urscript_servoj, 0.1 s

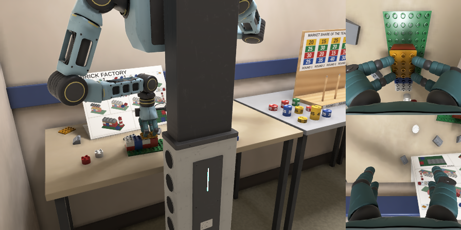R joints 42 54 -56 127 -115 100 153, 367 -187 256, 0 0 -100, 0 100 0, 112, tips 19 -66 131, 19 66 131, -19 66 131, -19 -66 131. L joints -3 30 -67 117 8 -87 62, 180 70 48, 1 0 -100, -99 13 -1, 28, tips 19 22 109, 19 -23 109, -19 -22 109, -19 23 109. Torso joints 813. Base. Camera -775 386 510, 86 -38 -35, -41 -91 -2
servoj([0.7336, 0.9350, -0.9716, 2.2125, -2.0138, 1.7401, 2.6634]) # right
rq_move(0) # right
set_thumb([0.019, -0.066, 0.131]) # right
set_index([0.019, 0.066, 0.131]) # right
set_middle([-0.019, 0.066, 0.131]) # right
set_ring([-0.019, -0.066, 0.131]) # right
servoj([-0.0590, 0.5274, -1.1625, 2.0344, 0.1380, -1.5212, 1.0803]) # left
rq_move(190) # left
set_thumb([0.019, 0.022, 0.109]) # left
set_index([0.019, -0.023, 0.109]) # left
set_middle([-0.019, -0.022, 0.109]) # left
set_ring([-0.019, 0.023, 0.109]) # left
set_torso([0.813])
set_base([0.000, 0.000, 0.0000])

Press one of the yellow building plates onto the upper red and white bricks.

servoj([0.7344, 0.9338, -0.9716, 2.2106, -2.0134, 1.7407, 2.6625]) # right
servoj([-0.0597, 0.5250, -1.1629, 2.0093, 0.1370, -1.4986, 1.0771]) # left
rq_move(224) # left
set_thumb([0.019, 0.016, 0.107]) # left
set_index([0.019, -0.016, 0.106]) # left
set_middle([-0.019, -0.016, 0.105]) # left
set_ring([-0.019, 0.016, 0.106]) # left
set_base([0.000, 0.000, 0.0001])
